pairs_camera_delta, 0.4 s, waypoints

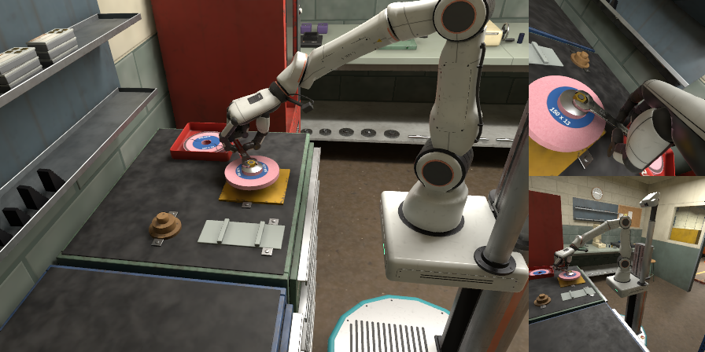R -70 -72 1171, -22 79 57, -93 0 -37, 0, tips 23 55 152, 24 89 159, 9 64 89, -14 61 80, -30 54 77. Base. Camera 667, -5 -82 -57

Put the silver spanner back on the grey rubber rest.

position x=-2 y=+1 z=+0 rotation rx=+1.7 ry=+2.1 rz=-4.2 grip=-1 thumb thumb_x=+3 thumb_y=+10 thumb_z=-5 index index_x=+4 index_y=-21 index_z=-11 middle middle_x=+0 middle_y=+0 middle_z=+1 ring ring_x=+0 ring_y=+0 ring_z=+0 little little_x=+2 little_y=+1 little_z=+0 | base forward=-1 left=+0 turn_left=+0.0
